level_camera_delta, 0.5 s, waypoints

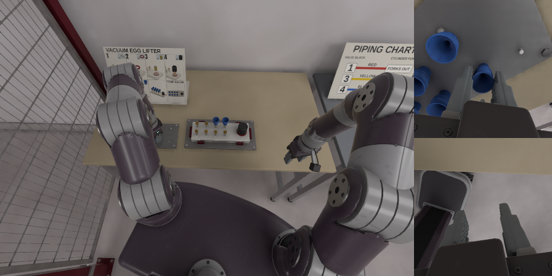R 348 720 312, 0 100 0, 98 0 19, 44. L -255 849 485, 0 100 -1, 68 -1 -73, 28. Base. Camera 893, 0 87 49, 100 0 0

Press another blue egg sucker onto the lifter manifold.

R500500500500500500500 L500483500500500500497 B500500500
